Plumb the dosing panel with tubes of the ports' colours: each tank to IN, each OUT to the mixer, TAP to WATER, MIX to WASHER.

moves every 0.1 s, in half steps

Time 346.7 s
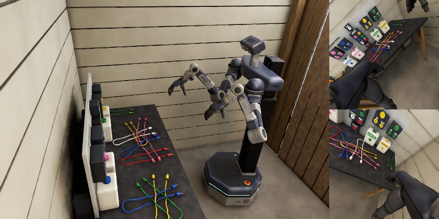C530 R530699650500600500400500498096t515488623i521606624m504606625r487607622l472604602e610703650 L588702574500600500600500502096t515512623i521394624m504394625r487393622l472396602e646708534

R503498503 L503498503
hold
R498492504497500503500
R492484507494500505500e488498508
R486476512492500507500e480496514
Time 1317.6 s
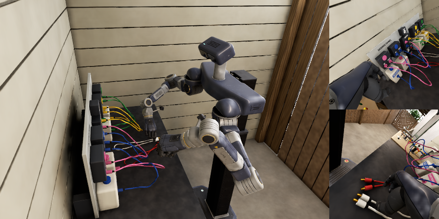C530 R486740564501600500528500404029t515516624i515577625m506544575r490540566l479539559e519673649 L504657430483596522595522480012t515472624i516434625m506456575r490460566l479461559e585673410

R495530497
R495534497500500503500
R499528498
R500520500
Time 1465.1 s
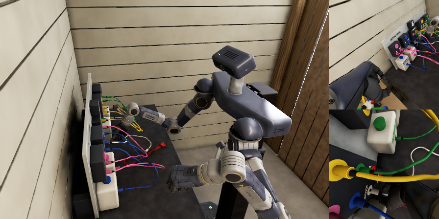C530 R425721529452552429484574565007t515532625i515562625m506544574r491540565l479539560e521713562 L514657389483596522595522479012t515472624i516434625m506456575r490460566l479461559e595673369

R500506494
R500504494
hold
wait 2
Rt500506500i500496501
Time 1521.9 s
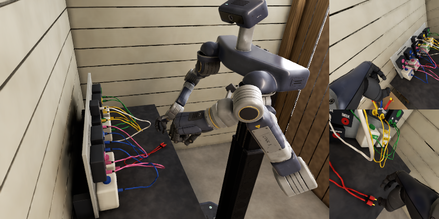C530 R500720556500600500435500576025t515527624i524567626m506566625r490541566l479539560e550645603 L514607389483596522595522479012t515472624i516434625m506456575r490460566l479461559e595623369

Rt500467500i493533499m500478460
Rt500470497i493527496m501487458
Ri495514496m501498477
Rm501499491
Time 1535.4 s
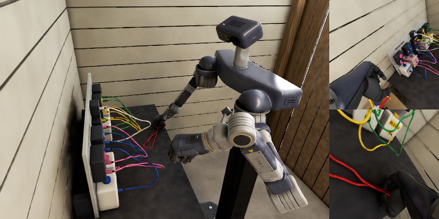C530 R495754611500600500410500544002t517534606i519557608m506545564r490542557l478541552e566642614 L513626389483596522595522479012t515472624i516434625m506456575r490460566l479461559e595642369

R494498576500496500500
R491500576
R488500576500498500500
R487498574
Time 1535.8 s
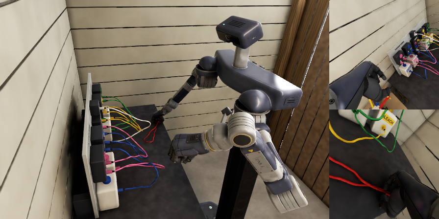C530 R492754628500600500409500542002t517534606i519557608m506545564r490542557l478541552e564641615 L513626389483596522595522479012t515472624i516434625m506456575r490460566l479461559e594642369

R488498576
R488500576
R486500573
R486498573
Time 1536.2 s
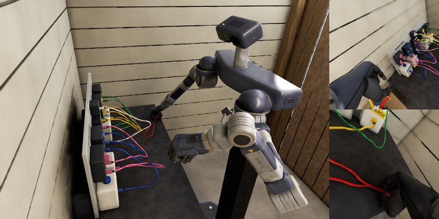C530 R489754642500600500409500542002t517535606i519557608m506545564r490542557l478541552e558642614 L513626389483596522595522479012t515472624i516434625m506456575r490460566l479461559e594642369

R489498567
R492498549
R495498531
R499500514
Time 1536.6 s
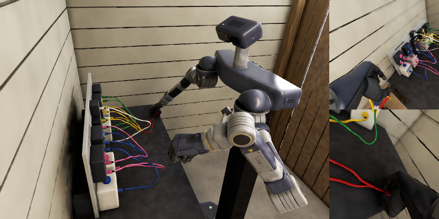C530 R487754654500600500409500542001t517535606i519557608m506545564r490542557l478541552e553645613 L513626389483596522595522479012t515472624i516434625m506456575r490460566l479461559e595642369

hold
R503498500
hold
Rt500502500
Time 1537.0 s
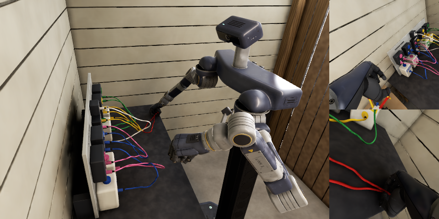C530 R487754654500600500409500542000t518537605i519556608m506545564r490542557l478541552e552646613 L514626389483596522595522479012t515472624i516434625m506456575r490460566l479461559e595642369

hold
hold
R498498501t500502499i500496498
R491498502
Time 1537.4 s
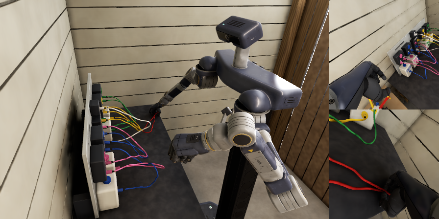C530 R487754654500600500409500542000t518537605i519556608m506545564r490542557l478541552e552646613 L513626389483596522595522479012t515472624i516434625m506456575r490460566l479461559e595642369

R484498503i501496498e490510495
R481498503e486512493
R484498503e485506495
R489500502e486504496
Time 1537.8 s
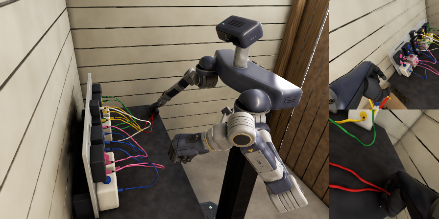C530 R483754655500600500409500542000t518537605i519555608m506545564r490542557l478541552e549648612 L513626389483596522595522479012t515472624i516434625m506456575r490460566l479461559e595642369

Rt500498501i500501499m500499502r500499502l501500501e493502498
Rt499491503i498511500m500500506r500499504l500500503
Rt499485502i498516500m500500506r500498507l500499504
Rt499486501i498515500m500500506r500499506l501498506
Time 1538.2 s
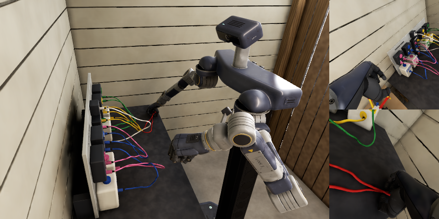C530 R482754655500600500409500542010t517529607i518565608m506544569r490541561l478541555e548648612 L513626389483596522595522479012t515472624i516434625m506456575r490460566l479461559e595642369

Rm500499505r500499505l501498504
Rt500497499r500500502
Rr500500501l500500501
Rl500500501
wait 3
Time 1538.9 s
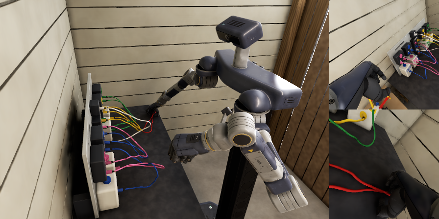C530 R482754655500600500409500542022t517521606i517573608m506543574r490540566l479539560e548648612 L513626389483596522595522479012t515472624i516434625m506456575r490460566l479461559e595642369

R502490499
R502480496
R503468492
R504460483
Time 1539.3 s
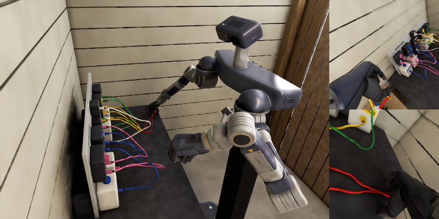C530 R482749654500600500409500542022t517521606i517573608m506543574r490540566l479539560e550643613 L513626389483596522595522479012t515472624i516434625m506456575r490460566l479461559e595642369

R505456469
R506460455498502501500
R505474454500506500500t500503499i500497499m500500499r500500499l500500499
R505490459500508500500t499500500i500499500m500501500r499500500l501500500
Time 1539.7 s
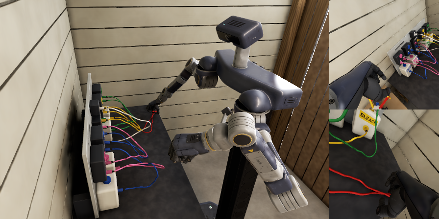C530 R483742645500600500411500545020t517522606i517571607m506543574r490540566l479539559e552631616 L514626389483596522595522479012t515472624i516434625m506456575r490460566l479461559e595642369

R504498462498506501500t500502500i500498500m500500499r500500499l500500499
R503496463498506501500t500500501i500500501m500500501r500500501l500500501
R505496454500510500500i500499500e504492502
R507498428500514500500t500503499i500497499m500500498r500500499l500500499e511494501
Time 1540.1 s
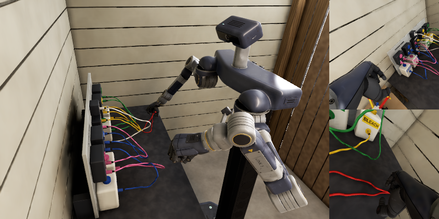C530 R483741637499600500413499550020t517523607i517571608m506543574r490540566l479539560e552628617 L513626389483596522595522479012t515472624i516434625m506456575r490460566l479461559e595642369

R511500411500516500500t500501500i500499500m499500500r500500499l501500500e508502501
R507498407500518500500t500503499i500497499m500500499r500500498l500500499e502512499
R507500407500518500500t500499500i500500501m500500501r500500501l500500501e499516498
R507500410500518500500t500502499i500497499m500500499r500500499l500500499e495524497
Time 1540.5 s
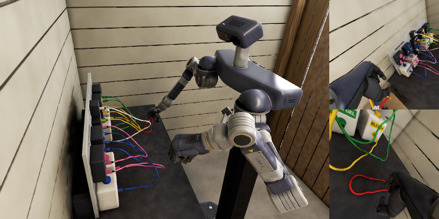C530 R485742615499600500422499562017t517525606i517568607m506543573r490540565l478539559e553630617 L514626389483596522595522479012t515472624i516434625m506456575r490460566l479461559e595642369

R506500418500516500500t500500501i500501501m500500501r500500501l500500501
R505498438500512500500
R504500462500508500500
R503500485
